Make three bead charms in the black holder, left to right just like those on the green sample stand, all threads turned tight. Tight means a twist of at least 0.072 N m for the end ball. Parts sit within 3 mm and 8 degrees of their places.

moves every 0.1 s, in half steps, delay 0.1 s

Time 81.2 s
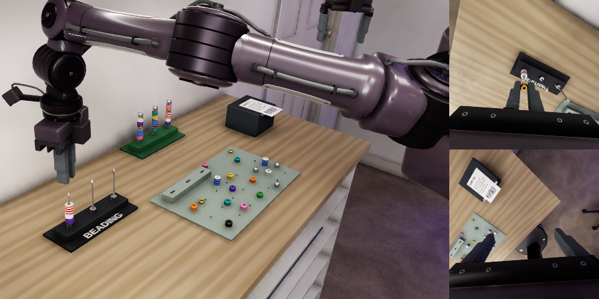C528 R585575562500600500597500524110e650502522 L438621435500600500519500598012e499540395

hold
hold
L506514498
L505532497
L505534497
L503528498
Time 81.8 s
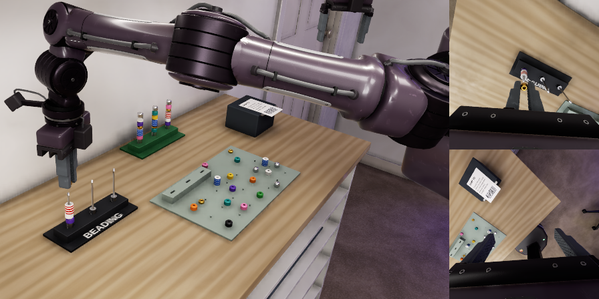C528 R585575562500600500597500524110e650502522 L438625435500600500519500598012e499542394

L504528499
L504530499
L504524499
L504516499
L504508499
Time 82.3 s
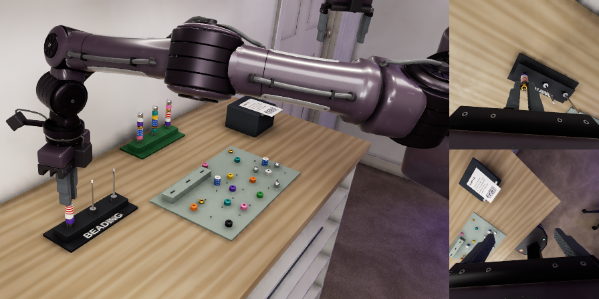C528 R585575562500600500597500524110e650502522 L438634435500600500519500598012e498545395

hold
hold
L504498499500500500510
hold
hold
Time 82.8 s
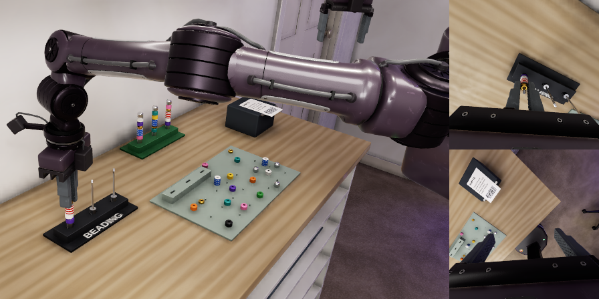C528 R585575562500600500597500524110e650502522 L438635435500600500519500598012e498546395

hold
hold
hold
L506464501
L513434508501502502500
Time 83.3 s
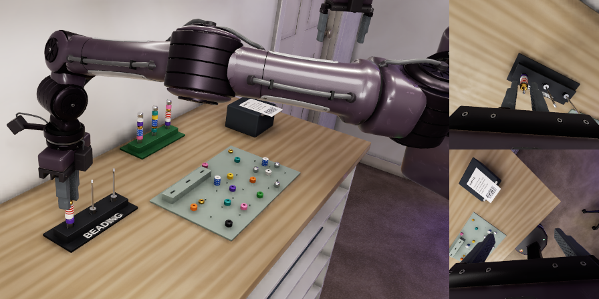C528 R585575562500600500597500524110e650502522 L438634435500600500519500598022e498546395

L537446538501512502500e503468505
L563476566500522500500e501482519
L574490583499526498500e501492526
L575498584499526498500e500494536
L573500584500526500500e502492542
